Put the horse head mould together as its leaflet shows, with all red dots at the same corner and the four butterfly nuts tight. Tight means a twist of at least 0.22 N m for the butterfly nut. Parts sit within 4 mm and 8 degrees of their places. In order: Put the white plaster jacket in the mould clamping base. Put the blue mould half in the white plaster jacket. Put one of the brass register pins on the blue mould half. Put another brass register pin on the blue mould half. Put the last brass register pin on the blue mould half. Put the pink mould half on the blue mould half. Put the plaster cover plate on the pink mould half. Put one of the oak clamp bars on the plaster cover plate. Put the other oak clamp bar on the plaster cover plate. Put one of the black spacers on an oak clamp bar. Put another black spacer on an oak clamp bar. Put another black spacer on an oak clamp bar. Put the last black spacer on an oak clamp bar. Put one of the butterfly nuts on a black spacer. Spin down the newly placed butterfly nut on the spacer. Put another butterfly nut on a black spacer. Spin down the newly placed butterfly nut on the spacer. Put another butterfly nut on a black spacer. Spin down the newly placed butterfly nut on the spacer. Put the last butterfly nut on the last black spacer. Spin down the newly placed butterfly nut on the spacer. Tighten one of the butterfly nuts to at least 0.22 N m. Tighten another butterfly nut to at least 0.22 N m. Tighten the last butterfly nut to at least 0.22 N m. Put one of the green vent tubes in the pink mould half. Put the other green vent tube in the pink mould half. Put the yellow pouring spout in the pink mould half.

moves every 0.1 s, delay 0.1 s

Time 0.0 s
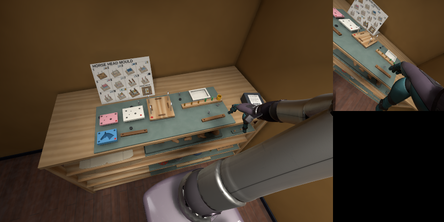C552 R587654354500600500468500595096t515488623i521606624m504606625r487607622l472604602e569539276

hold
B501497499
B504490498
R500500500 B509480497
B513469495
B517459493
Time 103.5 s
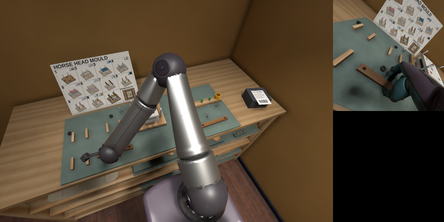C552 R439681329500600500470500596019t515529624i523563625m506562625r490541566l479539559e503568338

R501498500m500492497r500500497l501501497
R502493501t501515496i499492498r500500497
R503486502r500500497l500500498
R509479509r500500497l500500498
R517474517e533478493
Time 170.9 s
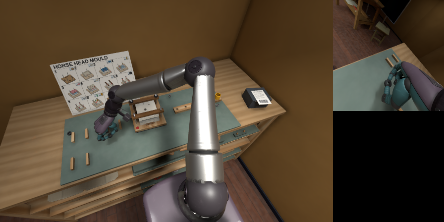C552 R431665341500600501427500432009t517528606i519560608m507543566r490541558l479540553e527577348

R546469544499478500500
R549474546499477500500
R547477545500477500500
R543483540500479499500
R536490534500482499500
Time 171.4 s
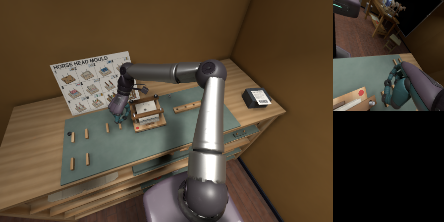C552 R451653361499600500454499411009t517528606i519560608m507544564r490541558l478541552e538580348

R526500525500487499500
R515509514
R507512505
hold
hold
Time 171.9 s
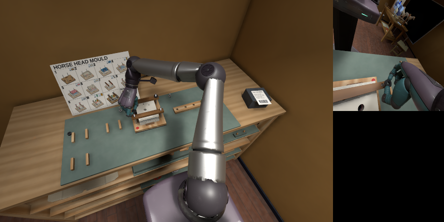C552 R458655367499600500465499406009t517528606i519560608m507544564r490541558l478541552e538583350

hold
hold
R500502499499499502500
R499504498498499504500
R499507498498500504500
R500508498
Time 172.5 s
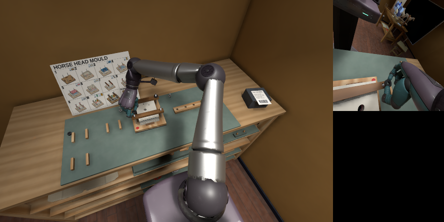C552 R458656367497600498465497406009t517528606i519560608m507544564r490541558l478541552e538584350

R500509498
R500511499
R500513499
R501514499
R501510499
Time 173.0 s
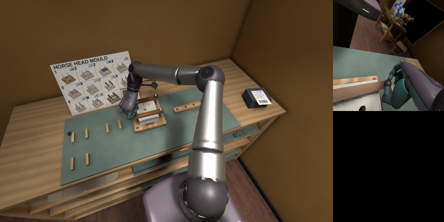C552 R457661367496600498465496406009t517528606i519560608m507544564r490541558l478541552e539587351

hold
hold
hold
Rt499501499i500496498r500501500
Rt500501500i500499500
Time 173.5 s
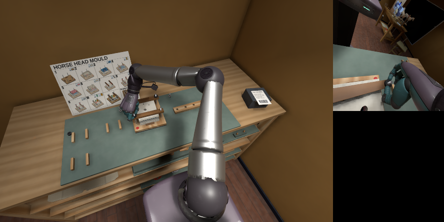C552 R457663367496600498465496406009t517528606i519560608m507544564r490541558l478541552e538588351

Rt500499500i500501500r500499500
Rt500496501i500503500r500499500
Rt500494500i500505499
Rt499492500i499511499m500499504r500500503l500499503
Rt500497500i499508500m500499507r500500504
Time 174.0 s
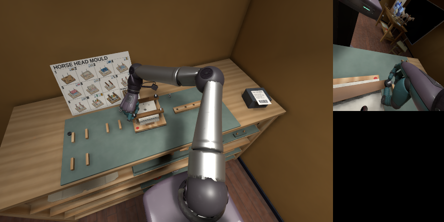C552 R457663367496600498465496406016t517523607i518564608m507544564r490541558l478541552e538588351

Rt500501500m500499507r500499503
R501498499m500500506r500500502l501498503
R501489499r500500502l501498503
R499477499r500500502
R490464498500502500500m500500501r500500502l500500502e496489496
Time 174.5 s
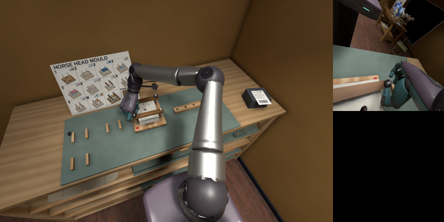C552 R457660367496600498465496406019t517523607i517571608m507543573r490541563l479538557e539587351

R478459496500504500500r500500502e488487496
R459473493500508500500r500500502
R442494491500512499500r500500502l500501501
R431513489500515499500
R427522489500516499500
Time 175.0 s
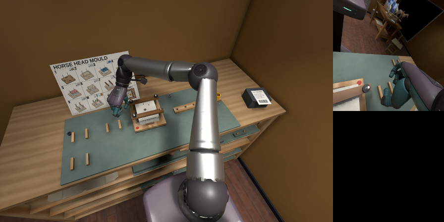C552 R443651365496600498456497410019t517523607i517571608m507543574r490541565l478539559e532584351

R427525488500515499500
R427526488501515499500
R427526488501515499500
R427526489501516500500e444525493
R427526489501516500500
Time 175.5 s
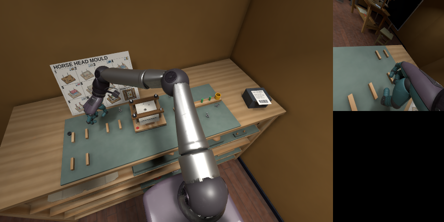C552 R409662360499600498435498424019t517523607i517571608m507543574r490541566l478539559e504592350

R427526489501516500500
R427526489501516500500
R429526489501515500500
R436524490501514500500
R446522491501512500500
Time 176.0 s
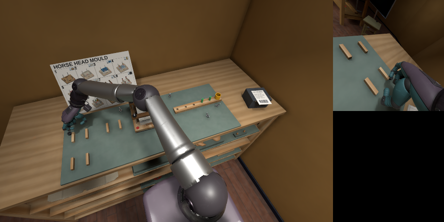C552 R381672356500600499421499439019t517523607i517571608m507543574r490541566l478539559e483602343

R462520494501509500500
R477518496
R490512498
R497506499
hold
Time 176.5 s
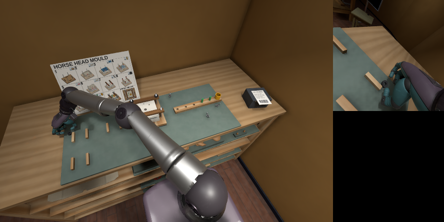C552 R368680354500600499416500446019t517523607i517571608m507543574r490541566l478539559e467613332

hold
hold
R502505499
R502510499
R502511499
R501509499
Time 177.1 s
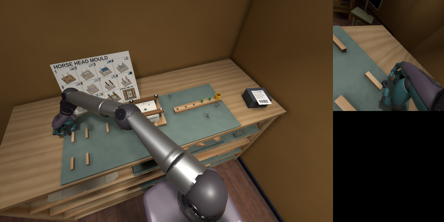C552 R368682354500600500415500447019t517523607i517571608m507543574r490541566l478539559e466615331

R501507499
R502508499
R502507498
hold
hold
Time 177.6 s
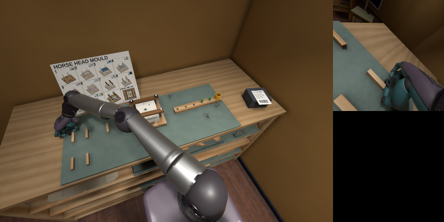C552 R367685354500600499415499447019t517523607i517571608m507543574r490541566l478539559e465617331

Rt500505499i500495500
Rt500505500
hold
Ri500495500
hold
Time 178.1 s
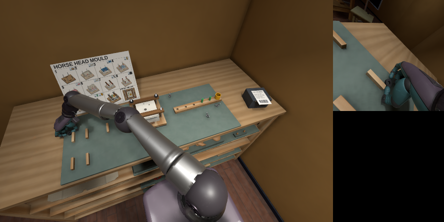C552 R367686354499600499415499447013t517527606i517567607m507543574r490541566l478539559e465618331

Rt500501500i500496501
Rt500502500i500496501
Rt500503500i500496500
Ri501495500
Rt500501499i500498499
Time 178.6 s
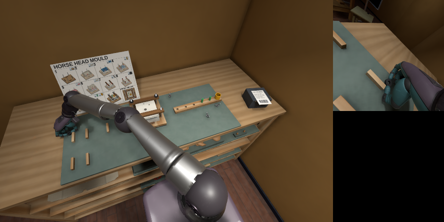C552 R367686354499600499415499447009t517529607i518563608m507543574r490541566l478539559e465618331

Rt501503498i501496498m500500497r500500497l501500498
hold
R503500500m500500497l501500497
R503496499m500500497r500500497
R503492499m500500497l500500498
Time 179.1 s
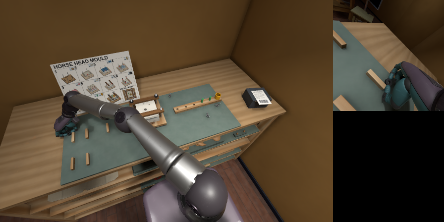C552 R367686354499600499415499447008t518530606i518563607m507543571r490541563l479539557e465618331

R502484499m500500497r500500497l500500498
R502476499m500500497r500500497l500500498
R504468500
R509463501i500495499m500501498r500501498l500501498
R521464503
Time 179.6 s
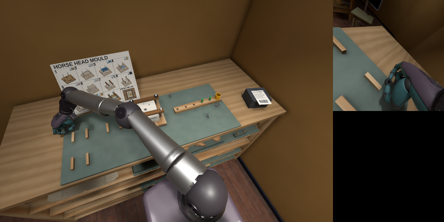C552 R368678354500600500416500446007t518531606i518563607m507543566r490540559l479539554e467613332

R535467506e542464528
R551473509m500501499r499501499l500501499
R562478511
R570482512
R575484513
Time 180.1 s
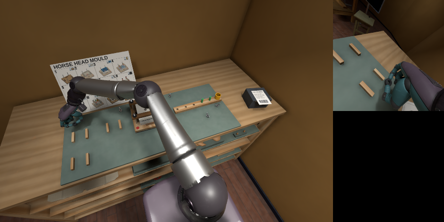C552 R385666358499600500415500447008t518531606i518563608m507545565r490542558l478541552e485597343

R577484513
R577484513
R577484514e567479506
R577485514e567483502
R578485515
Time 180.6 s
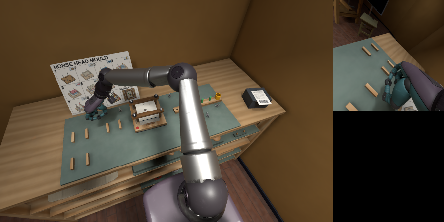C552 R420659364499600500415499447008t518531606i518563608m507545565r490542558l478541552e520582350

R578484514
R577484514
R577484514
R577484514
R577485515t499502499
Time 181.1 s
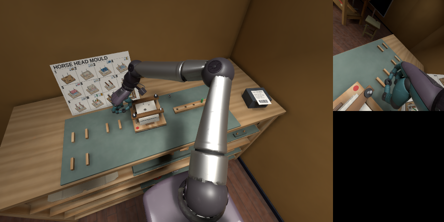C552 R449653370499600500415499447008t518531606i518563608m507545565r490542558l478541552e542577346

R577485515
R576485514e547496478
R572488513e543499478
R566493512
R551505509
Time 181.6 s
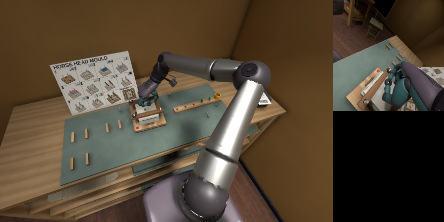C552 R480647376499600500415499447008t517531606i518563608m507545565r490542558l478541552e563573337

R535515506
R519521503
R508520501
R502513500
R500506499
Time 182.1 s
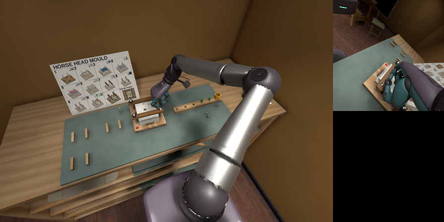C552 R492654379499600499415499447008t517531606i518563608m507545565r490542558l478541552e570576334

hold
hold
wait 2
Rt499501499i501495497
R499500499
hold
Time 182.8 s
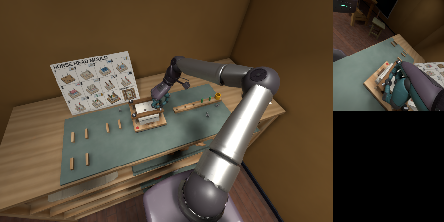C552 R492655379500600500416499447008t517531606i518563608m507545565r490542558l478541552e570577334

hold
hold
R500502499501501501500
R499505499502501502500
R499507499
R500508499
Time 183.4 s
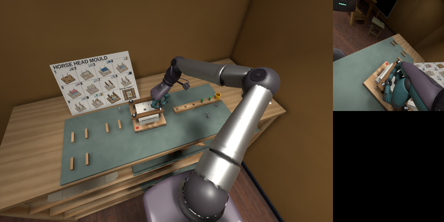C552 R492655379499600500415499447008t517530606i518562607m507545565r490542558l478541552e571577334

R500509499
R500510498
R500512498
R500514499
R500511499
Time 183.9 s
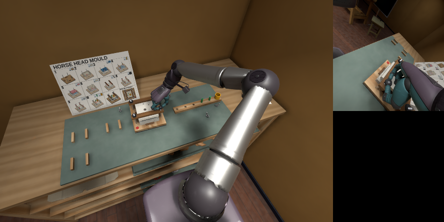C552 R492660379498600501415499447008t517530606i518562607m507545565r490542558l478541552e571579335

hold
hold
hold
Rt501501500i501497499
Rt500501500i500499500
Rt500499500i500501500
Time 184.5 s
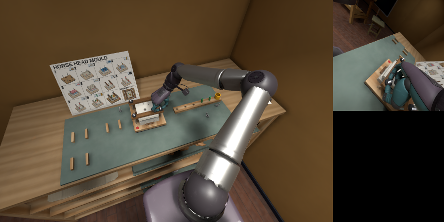C552 R492663379498600501415499447008t517530606i518562607m507545565r490542558l478541552e571581336

Rt499497500i499503500
Rt499494500i499505500
Rt500492501i499507500m500499504r500498503l500499503
Rt500495500i499507500m500500506r501497504
Rt501498500i499506500m500500506r500499506
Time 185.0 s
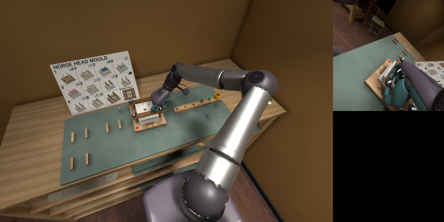C552 R492663379498600501415499447016t516525607i517567607m507545565r490542558l478541552e571581336

R500499499m500500505l500500502
R500493499m500499504r500501503
R500486499499500499500r500500502l500500502
R500480499499500498500i500499500r500500502
R499480499i500498500l501500502
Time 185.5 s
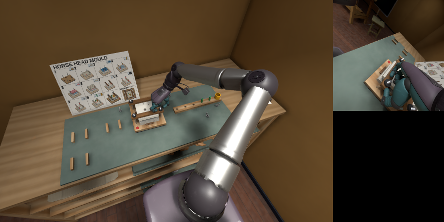C552 R492661379498600501415499447021t517523607i516573607m507544574r490540564l478540556e571580335

R499485499i500497500
hold
Rl500500501
Rl500499501
hold
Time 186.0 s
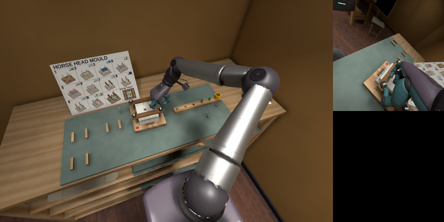C552 R492656379500600500415500447019t517523607i517570607m507544574r490540566l478539559e570577334

hold
Rt500500501i500501503
Rt501495508i499508511
Rt502483516i498521517
Rt500472516i499528514
Rt500471509i500523506
Rt498482501
Rt497492498i500506498
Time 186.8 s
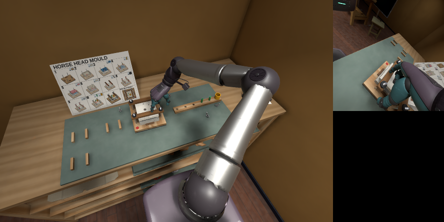C552 R492656379500600500415500447064t518493625i515601625m507544574r490540566l478539559e570577334

Rt498497499
hold
hold
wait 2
R493493501t500511502i500488501
R483487504
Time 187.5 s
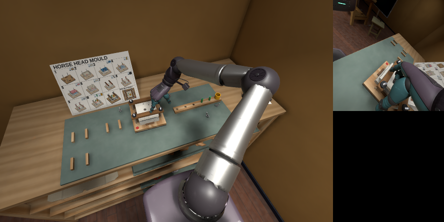C552 R492656379500600500415500447070t515488623i515603625m507544574r490540566l478539559e570577335

R462484509500501500500t500513501i500489500
R444485513t500510499i500491499
R429487516500502500500t499509499i500490499
R422487517500503500500t499510500i500488500e442509528
R420487518t500512500i500487500e437512526
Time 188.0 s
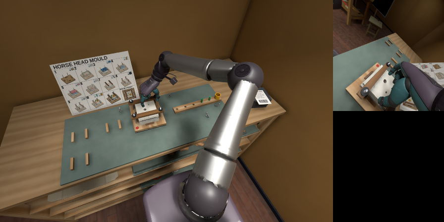C552 R475650383500600500414500448044t515505624i515585625m507544574r490540566l478539559e558577341

R419488518501503500500t500512500i500488500e433515523
R420493518501503500500t500510500i500494500
R422502518t500509500i500496500
R437525514501502500500t500499500
R454548510t501503499i501492499m500500499r500500499l501500499
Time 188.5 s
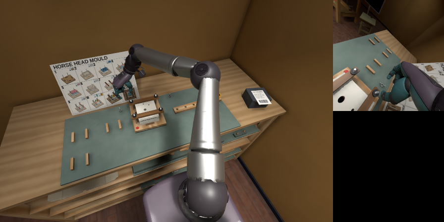C552 R442647391500600500412500452022t515520624i515571625m507544574r490540566l478539559e530583350

R476561505t500500499i499500500m499500500r500500501l500500501
R491560503t500506499i500497499r500500499l501500500
R499549501t499503501i499502501m500500501r500500501l500500501
R502536500t500501500i500498500r500500499
R502521499t501504499i501494499m500500498r500500498l500500498
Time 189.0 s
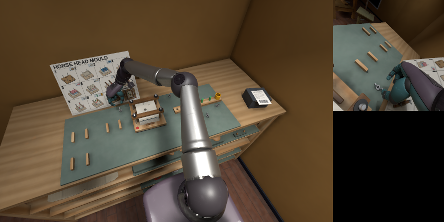C552 R430670394501600500412500452016t515525624i515568625m506543574r490540566l479539559e517598354

Rt500501500i500501500m500500501r500500501l500500501
R501502499i500502501m500500501r500500501l500500501
Ri499504501l500500501
hold
hold
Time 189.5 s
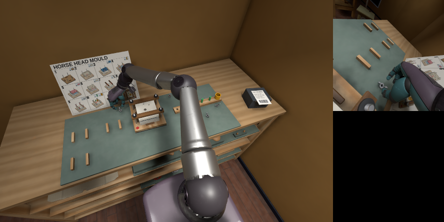C552 R430674394500600500412500453015t515525624i515568626m506543575r490540566l478539560e517600354

hold
hold
R502498499
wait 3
R501504499
R502508499
R502509499
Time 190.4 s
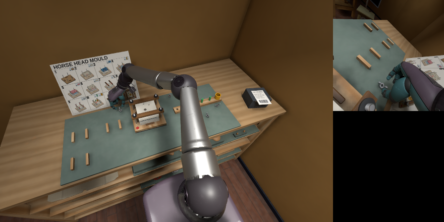C552 R430674394500600500412500453015t515525624i515568626m506543575r490540566l478539560e517599355

R502507499
R501508499
R501510499
R501511500
R501510500
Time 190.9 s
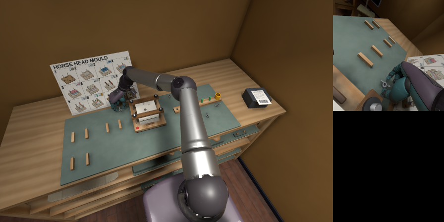C552 R430679394500600500412500453015t515525624i515568626m506543575r490540566l478539560e517602355

R501507499
hold
hold
hold
Rt500505500i500495500
hold
